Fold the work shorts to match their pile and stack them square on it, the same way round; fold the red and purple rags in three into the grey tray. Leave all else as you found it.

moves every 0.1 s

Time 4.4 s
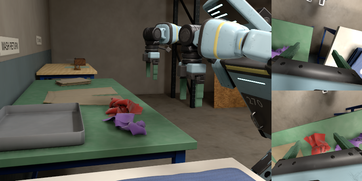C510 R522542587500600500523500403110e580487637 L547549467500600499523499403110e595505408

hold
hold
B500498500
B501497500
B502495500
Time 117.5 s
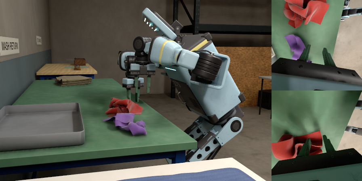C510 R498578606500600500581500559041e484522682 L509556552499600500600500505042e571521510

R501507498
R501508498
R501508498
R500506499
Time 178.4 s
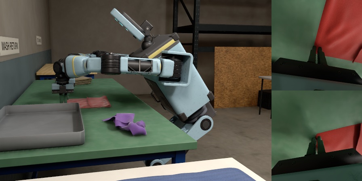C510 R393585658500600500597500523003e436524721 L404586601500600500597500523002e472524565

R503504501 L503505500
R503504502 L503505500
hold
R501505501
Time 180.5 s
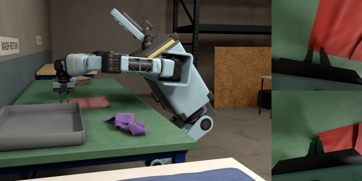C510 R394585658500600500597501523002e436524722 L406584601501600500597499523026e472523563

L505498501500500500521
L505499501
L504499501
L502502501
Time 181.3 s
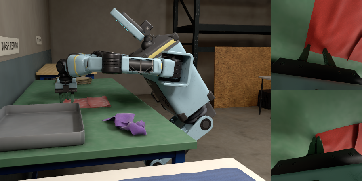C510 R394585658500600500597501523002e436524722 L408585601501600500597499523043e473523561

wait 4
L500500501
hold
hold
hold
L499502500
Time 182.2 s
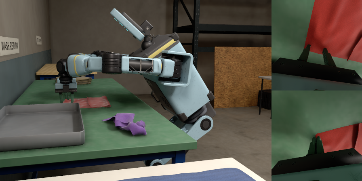C510 R394585658500600500597501523002e436524722 L408585602501600500597499523043e473523561

L499503500
L499505500
L500505500
L500505500
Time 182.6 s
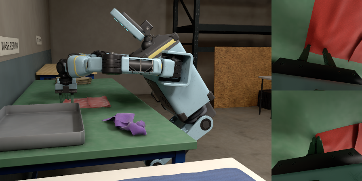C510 R394585658499600500597501523002e436524722 L408586602500600500597500523043e473523562

L500506500
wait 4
L500505500500500499495
L501505500
hold
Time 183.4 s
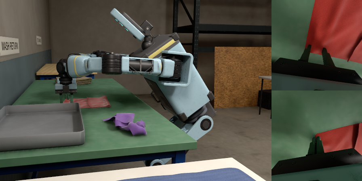C510 R394585658499600500597501523002e436524722 L408586602500600500597500523038e473523562

hold
L501505500500500499494
hold
L501505500
hold
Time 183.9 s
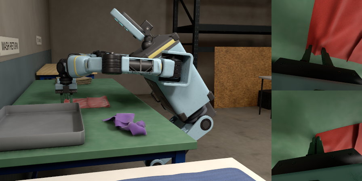C510 R394585658499600500597501523002e436524722 L408586602500600500597500523032e473523562

L502506500500500499495
hold
L501505500
L501505500
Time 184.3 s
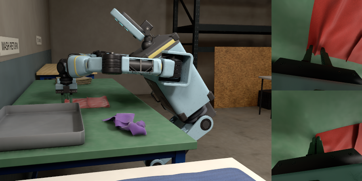C510 R394585658499600500597501523002e436524722 L409586602500600500597500523027e473523561

L501505500500500499494
L502505500
hold
hold
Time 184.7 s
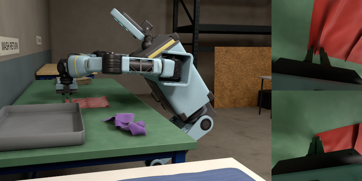C510 R394585658499600500597501523002e436524722 L409586602500600500597500523021e473523561

L501506500500500499495
hold
L502505500
hold
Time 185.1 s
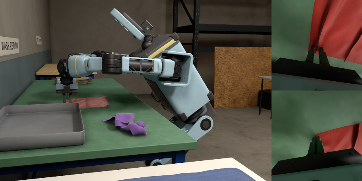C510 R394585658499600500597501523002e436524722 L409586602500600500597500523016e473523561

L501506500500500500494
L501506500
hold
L501505500
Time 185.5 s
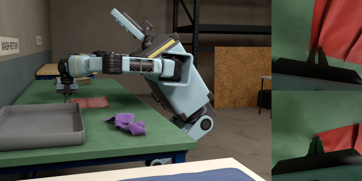C510 R394585658499600500597501523002e436524722 L409586602500600500597500523011e474523561

L501505500500501499497
L502505500500501499497
L502505500500500499500
hold
hold
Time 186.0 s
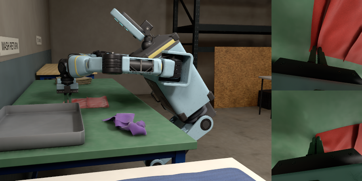C510 R394585658499600500597501523002e436524722 L410586602500600500597500523007e474523561

L501506499
hold
hold
hold
L501505500
hold
hold
L501506499
hold
hold
hold
L500505499
hold
hold
L501506499
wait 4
L500505499
hold
hold
L501506499
hold
hold
L500505499
hold
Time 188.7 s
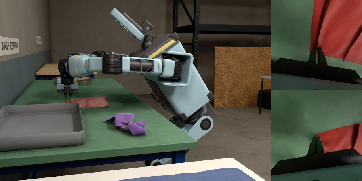C510 R394585658499600500597501523002e436524722 L410586602500600500597500523007e474523560

hold
hold
L500506499
hold
hold
hold
hold
L501505499
hold
hold
L500506500
hold
L500505499
hold
hold
hold
L500506499
hold
hold
L500505499
hold
hold
hold
L500506500
hold
hold
L500505499
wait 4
L500506500
hold
hold
R500504501501500499500
L500505499
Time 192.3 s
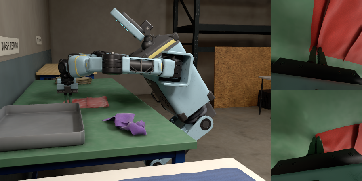C510 R394585658500600500597500523002e436524722 L410586602500600499597500523007e474523560

R500503501 L500504499
R500501501 L500503500
R501497501501500500500 L501500500500500501500
R503491501500500501500 L502496500500500502495
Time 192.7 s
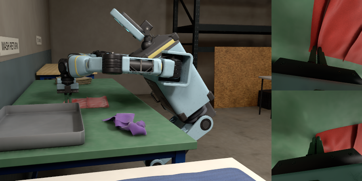C510 R394584658500600501597500523002e436524722 L410586602500600499597500523006e474523560

R505483501500500502500 L502489500500500502500
R506478501500500502500 L503484501500500502500
R507476501499500502500 L504483501500500502500
R508477501499500502500 L505484501499500502500
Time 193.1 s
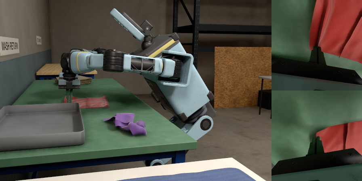C510 R397576659497600500597503522002e437519725 L411580603497600499597503523003e476520558

R510479502499500504500 L506485501499500504500
R512483502499500505500e504485513 L508488501499500505500
R515483502499500505500 L511488502499500505500
R518483503499500505500 L513487502498500505500
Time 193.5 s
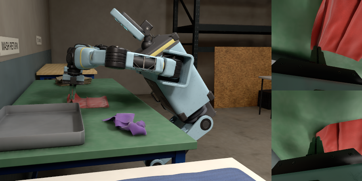C510 R403567660489599498597511522002e438513731 L416574603489599498597511523003e478516554

R520484504499500505500 L515488503498500506500
R521485504498500506500 L516489503499500506500
R522488504498499506500 L518491503499500506500
R522490504499500506500 L518492503499500506500
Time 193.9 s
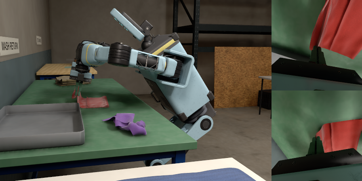C510 R411561661481598496595520522002e441509738 L422570604481598496596519522003e483512549

R523493504499500505500 L517495503498500505500
R522496504499500505500e505492511 L516497503498500505500
R522500504499500505500e505492510 L516500503499500506500
R523502504499500505500 L516502503499500506500e508494493
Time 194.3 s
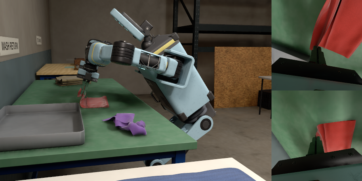C510 R422560663472596494593529522002e443506743 L430569606472596494593529522003e487510545

R524504504498500505500 L516504502499500505500
R524506505498500506500 L516504503499500505500
R523508505499500506500 L516506504498500506500
R521508504499500505500 L515506503498499506500
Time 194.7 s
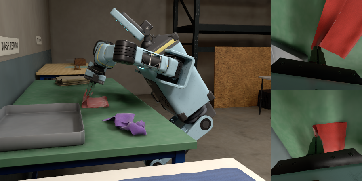C510 R431562665464593492591537521002e444506746 L436570607465593492591536521003e489509543

R519508504499500505500 L514506502499499505500
R518509503499500505500 L512507502499500505500
R516512503499500504500 L511508503499500504500
R514514503499500503500 L510510502499500503500
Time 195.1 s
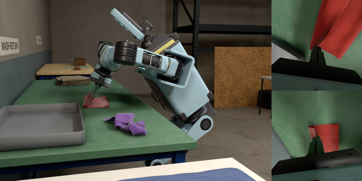C510 R439567667457590491588544520002e443507745 L442573608458590490588544521003e490510542

R513517503499499502500e498505497 L509511502499500502500
R513520502500499502500e497504493 L508512502499500503500
R512520502500500502500e496507491 L508512502499500503500
R510519502499500502500 L507512501499500502500
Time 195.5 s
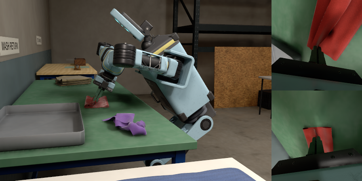C510 R444574668455589490586546520002e442509743 L445578609454588489586547520003e489512542

R507516502499500502500 L505510501500500502500
R505513501499500503500 L503508501500500503500
R503507500 L502505500
R501503500 L501502500
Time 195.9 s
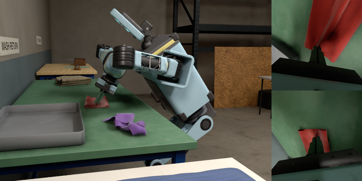C510 R446579668452587489585550520002e441513741 L447581609452587489584550520003e488515542

hold
hold
R500499500500500499510 L500499500500500499510
R501499500500500499513 L500499500500500498513
R501498500501500498500 L501498500
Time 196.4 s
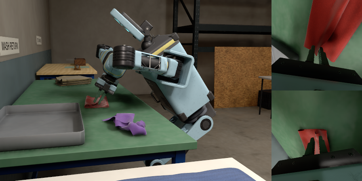C510 R446579668452587489585549520015e441513742 L447581609452587489585549520014e488514542

R501498500501500498508 L501498500500501499507
R500497500 L501497500501501498500
R500497500500500498505 L500496500501500498506
R500496500500500497500 L500496500500500497500e501492501
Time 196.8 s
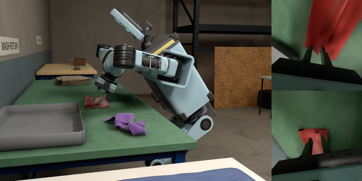C510 R447578668455589490586546520028e441512742 L447580609455589490586546520028e489514542

R499495500501500496500 L500495500500500496500e501492501
R499493500502500494500 L500493500501500494500
R498490500502500493500 L500491500502500492500
R497488500502500492500 L500489500502500492500
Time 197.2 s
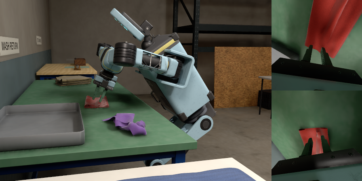C510 R446575668462592492590539521028e442510744 L447577609463592491590538521029e489511542

R496486499502500491500 L500488500502500492500
R495487499502500491500 L500488500502500491500
R494488499502500491497 L499489500503500491497
R491489497502500491500 L497490500503500491500
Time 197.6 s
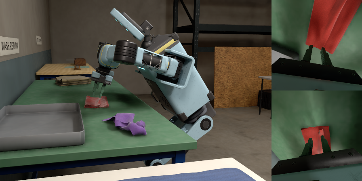C510 R444570668475597494594526522025e443508746 L447572609475597494594526522027e490509542

R487490495502500492500 L493491499502500491496
R483492494502500492497 L489491500502500491500
R481493494502500492495e498500493 L487492500502500491497
R482494494502500491500e498498491 L488494499502500492500
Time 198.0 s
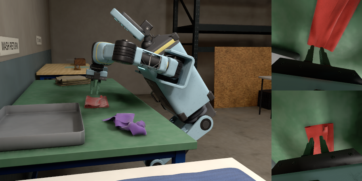C510 R438566665487599497597513523020e442509744 L443568609488599497597512523020e488509544

R486495495502500492500 L490496499502500493500
R492498497 L494497499501500495500
R498500499500500499500 L498499500
R500500500
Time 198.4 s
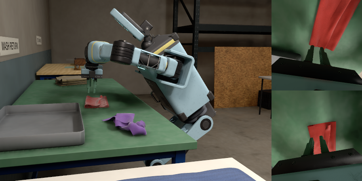C510 R434564664495600499597505523020e442508741 L440567609495600499597505523020e486509546

hold
hold
hold
R506501501500500499517 L504500502500500499517
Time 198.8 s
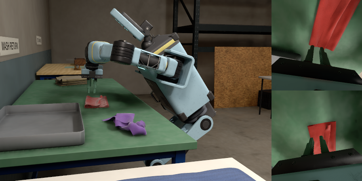C510 R434564664495600499597505523020e442508741 L441567609495600499597505523022e486509546

R512501502501500498534 L508501504500500498535
R516502503501500498500 L511503505e501497500
R518503503501500498538 L512504505501500498528
R519505504500500497500 L512504506501500498500
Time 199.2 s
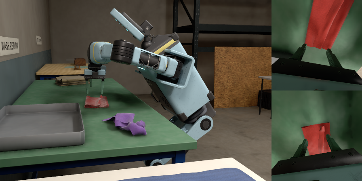C510 R441565665498600500597502523070e442509742 L445568611498600500597502523072e486509546

R519506504500500497526 L512505506501500498520
R517506503501500498500 L511506506500500498500
R516506503501500498520 L510507505500500498521
R514507503501500497500 L509507504501500498500
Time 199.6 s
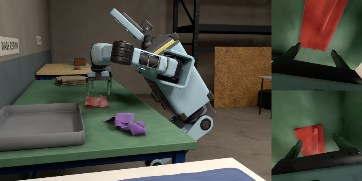C510 R448568667501600501597499523105e442510743 L450571613501600500597499523106e486510546

R512508503500500497508 L507508503501500498508
R509510502e500502500 L504509502
R506512501 L502510501500500499500
R504514500 L501511500
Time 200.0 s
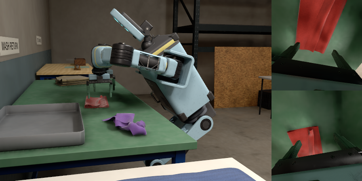C510 R452573667503600501597497523110e441511743 L452575614503600501597497523110e485512546

R503516501 L501513500
R502516501 L501513500
R502514500 L500512500
R501511500 L500510500
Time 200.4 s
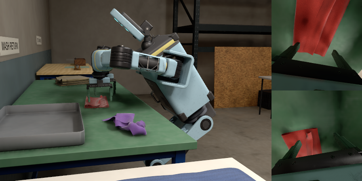C510 R453579667503600501597497523110e441515743 L452580614503600501597497523110e485515545

R500509500 L500509500
R501508501 L500507500e499501501
R501507500 L500506500e499501501
R500505500 L500505500e500500500
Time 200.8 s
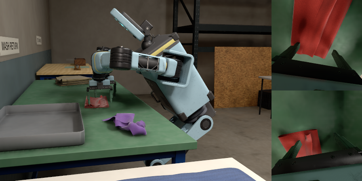C510 R453582668503600501597497523110e440517743 L452583614503600501597497523110e484516546

R500504500 L500505500
R500502500
hold
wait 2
R502500500 L502500500
